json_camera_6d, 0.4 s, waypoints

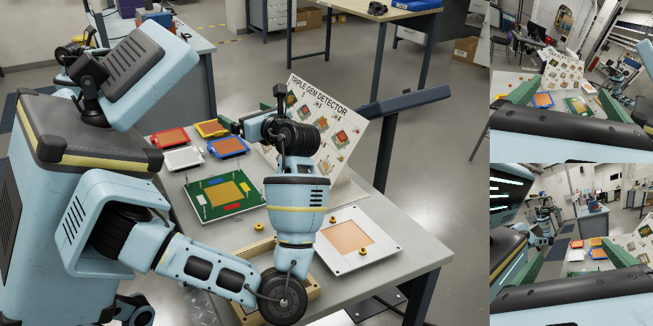R -4 -121 949, -52 -36 77, 85 -32 43, 110. L -382 -337 1275, 98 13 -16, -20 36 -91, 110. Base. Camera 749, -5 -84 -54
{"right": {"position": [-0.004, -0.121, 0.949], "rotation": [-0.095, -0.878, -0.469, 0.847, -0.319, 0.426], "gripper": 0.110}, "left": {"position": [-0.382, -0.337, 1.275], "rotation": [0.060, -0.925, -0.376, -0.199, 0.358, -0.912], "gripper": 0.110}, "base": [0.000, 0.000, 0.000]}

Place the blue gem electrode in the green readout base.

{"right": {"position": [-0.005, -0.122, 0.950], "rotation": [-0.096, -0.879, -0.468, 0.847, -0.319, 0.426], "gripper": 0.110}, "left": {"position": [-0.383, -0.338, 1.276], "rotation": [0.059, -0.925, -0.375, -0.199, 0.357, -0.912], "gripper": 0.110}, "base": [-0.026, 0.056, -0.101]}
